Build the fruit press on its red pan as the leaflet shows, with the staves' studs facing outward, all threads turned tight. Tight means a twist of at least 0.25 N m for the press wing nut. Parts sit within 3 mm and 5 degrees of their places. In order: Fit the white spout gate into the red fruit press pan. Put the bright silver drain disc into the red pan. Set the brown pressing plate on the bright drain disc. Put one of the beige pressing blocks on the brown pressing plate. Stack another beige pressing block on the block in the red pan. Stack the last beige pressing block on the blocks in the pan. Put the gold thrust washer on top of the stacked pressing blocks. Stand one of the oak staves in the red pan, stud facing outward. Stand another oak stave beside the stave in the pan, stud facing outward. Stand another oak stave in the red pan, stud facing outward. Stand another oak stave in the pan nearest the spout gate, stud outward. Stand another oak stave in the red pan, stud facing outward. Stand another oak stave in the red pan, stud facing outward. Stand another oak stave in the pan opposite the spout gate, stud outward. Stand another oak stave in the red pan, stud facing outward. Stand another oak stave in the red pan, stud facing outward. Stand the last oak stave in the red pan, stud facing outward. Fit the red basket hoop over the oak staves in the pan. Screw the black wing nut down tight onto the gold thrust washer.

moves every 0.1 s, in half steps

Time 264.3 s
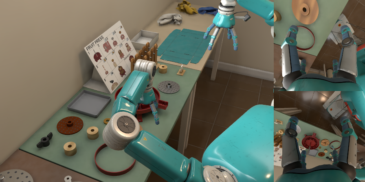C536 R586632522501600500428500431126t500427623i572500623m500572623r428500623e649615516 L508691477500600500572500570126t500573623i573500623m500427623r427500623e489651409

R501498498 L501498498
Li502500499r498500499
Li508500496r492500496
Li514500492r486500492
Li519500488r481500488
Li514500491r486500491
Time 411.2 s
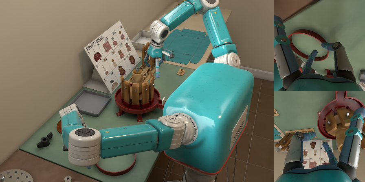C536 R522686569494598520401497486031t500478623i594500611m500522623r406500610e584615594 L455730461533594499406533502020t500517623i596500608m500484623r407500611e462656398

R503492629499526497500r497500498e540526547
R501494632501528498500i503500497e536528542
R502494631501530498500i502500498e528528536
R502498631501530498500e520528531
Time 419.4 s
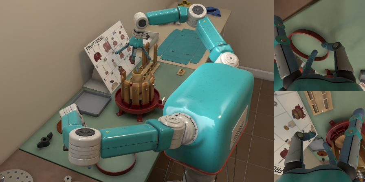C536 R495694601481598498492496400032t500477623i593500612m500523623r406500611e578638611 L455730461534594499406534502020t500517623i596500608m500484623r407500611e462657398

R527500585501612498500i503500497e521482500
R527502585501612498500e509486496
R525502584503612499500i505500495e499490493
R525502584504612497500e489496492
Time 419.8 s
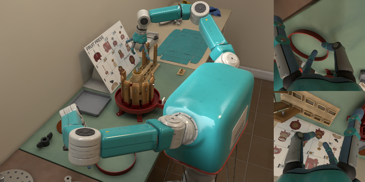C536 R501695618486598512426497432032t500477623i592500612m500523623r406500610e581635610 L455730461533594499406534502020t500517623i596500608m500484623r407500611e462656398

R525500584502612496500i503500497e480502491
R526502587502610496500i503500497e473510492
R527504589504598497500e468520496
R527504589504582497500e467528498
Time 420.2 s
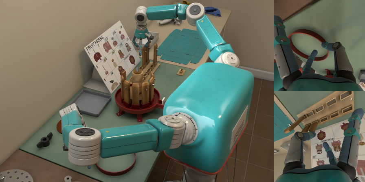C536 R507696640504598520401500517032t500477623i592500612m500523623r406500610e575637609 L455730461533594499406533502020t500517623i596500608m500484623r407500611e462656398

R522502569503552499500
R514500542502520501500
R507498520500504500500
hold
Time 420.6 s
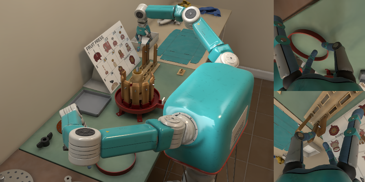C536 R510696651509598519408500540032t500477623i592500612m500523623r406500610e572641610 L455730461533594499406533502020t500517623i596500608m500484623r407500611e462656398

R501498498
hold
R503498499t500504500m500497500r498500498
R503504499t500505500m500496500
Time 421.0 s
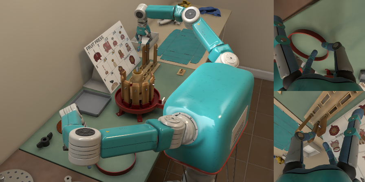C536 R510696651509598519408500540031t500478623i592500612m500522623r406500611e572641610 L455730461533594499406533502020t500517623i596500608m500484623r407500611e462656398

R501514498t500505500m500496500
R501532498502500501500t500505500m500496500
R503544499t500505500m500496500
R504536500t500505500m500495500
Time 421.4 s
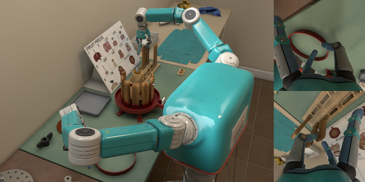C536 R511703651509598520408500540019t500485623i592500612m500518623r407500611e572643611 L455730461533594499406533502020t500517623i596500608m500484623r407500611e462656398

R503520499t500505500m500495500
R501506498t500505500m500495500
Rt500505500m500495500
Rt500505500m500495500
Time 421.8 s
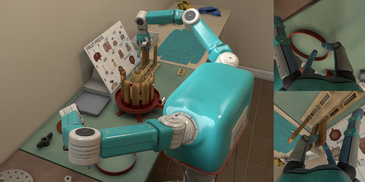C536 R511706651508598520408500540010t500490624i592500612m500513624r407500611e573644612 L455730461533594499406533502020t500517623i596500608m500484623r407500611e462656398

Rt500512492i503500498m500481489r498500499
Rt500524480i501500500m500466470r501500501
R503494499t500531469i497500502m500458452r504500503
R501478498t500530472i494500504m500460456r505500504
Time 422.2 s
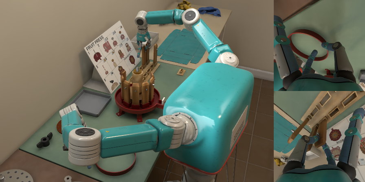C536 R511706651508598520408500540005t500493622i592500612m500511622r407500612e573644612 L455730461534594499406534502020t500517623i596500608m500484623r407500611e462656398

R502458496t500530472i495500504m500459456r505500504
R501448489500498500500t500530473i497500502r505500504e502474488
R504448475500494500500r505500504
R506458439500478500500
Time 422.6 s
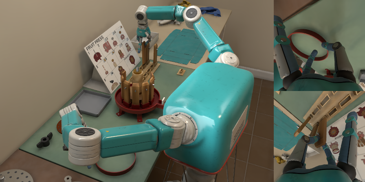C536 R511697648508598520407500538005t500493622i585500617m500511622r413500616e574639610 L455730461533594499406533502020t500517623i596500608m500484623r407500611e462656398

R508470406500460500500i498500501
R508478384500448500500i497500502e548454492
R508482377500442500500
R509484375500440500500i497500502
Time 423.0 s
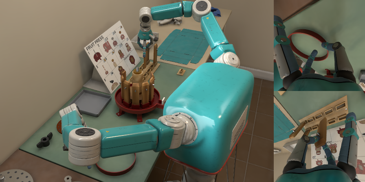C536 R512693625501598522400500503005t500493622i583500619m500511622r415500618e584630608 L455730461534594499406534502020t500517623i596500608m500484623r407500611e462656399

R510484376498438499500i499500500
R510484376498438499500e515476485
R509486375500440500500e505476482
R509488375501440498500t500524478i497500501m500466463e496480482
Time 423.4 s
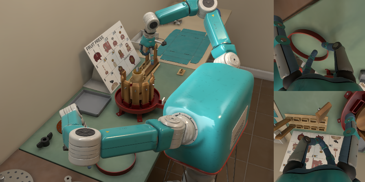C536 R513690598491598520410501457000t500499618i581500619m500505619r415500618e588624605 L455730461534594499406534502020t500517623i596500608m500484623r407500611e462656398

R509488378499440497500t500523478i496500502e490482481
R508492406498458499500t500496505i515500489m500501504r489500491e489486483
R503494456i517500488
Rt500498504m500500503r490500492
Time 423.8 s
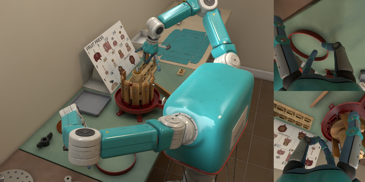C536 R514689579487598516427502432000t500495622i590500613m500507623r409500613e586621602 L455730461533594499406534502020t500517623i596500608m500484623r407500611e462656398

Rt500502499i506500495m500495498
R501498498500500500500t500517488i499500501m500475482r501500501
R506500497t500519486m500473478r504500503
R521508495498500499500t500501496i499500501m500492492r502500502
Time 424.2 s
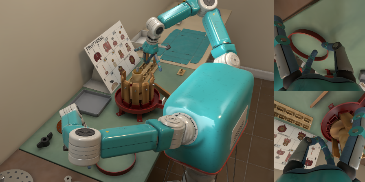C536 R515689579487598516427502432000t500497622i594500610m500504622r406500610e586621602 L455730461533594499406533502020t500517623i596500608m500484623r407500611e462656398

R541518492493502496500t500474502i501500499m500523501r499500499
R567536486484508487500t500459502i503500498m500540502r497500497
R585552482475510479500t500465502m500539503e536522531
R592564482469512477500t500480499r497500497
